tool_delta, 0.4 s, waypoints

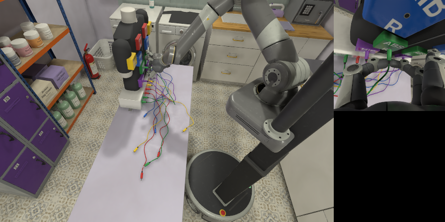R -96 668 930, -55 66 51, 12 -54 83, 0, tips 0 -14 157, 30 108 170, 0 10 159, -30 107 171. Base. Camera 887, 3 76 64, 100 -3 0

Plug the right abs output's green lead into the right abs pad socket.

R514498508500500500499t500518489i500501499m500473480r500501499 B500500499
